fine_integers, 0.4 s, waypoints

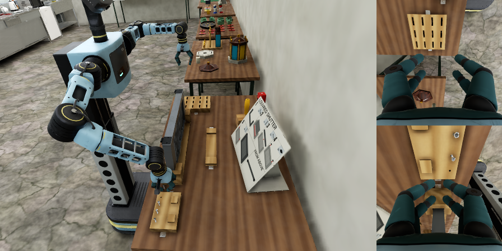R 347 -399 110, 0 24 -97, -100 0 0, 14, tips 19 -15 131, 19 15 131, -19 15 131, -19 -15 131. L 365 460 329, 1 1 -100, -100 -1 -1, 57, tips 18 36 131, 19 -37 131, -19 -36 131, -19 36 131. Base. Camera 562 -1030 892, -11 80 -59, 99 9 -8
34722,-39913,10956,-20910,20921,2634,1404,1884,-1507,13079,1857,1517,13115,-1857,1462,13125,-1857,-1474,13081,36499,45968,32933,-22189,22072,-57,5658,1815,3628,13113,1857,-3650,13128,-1857,-3644,13106,-1857,3632,13093,0,0,0

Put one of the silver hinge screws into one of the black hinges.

31678,-42381,5734,-20572,20600,3169,1374,1885,-1427,13155,1857,1526,13110,-1857,1471,13133,-1857,-1545,13157,36532,45962,32919,-22196,22077,-57,5695,1819,3691,13123,1857,-3688,13129,-1857,-3715,13104,-1857,3670,13095,3,-8,2
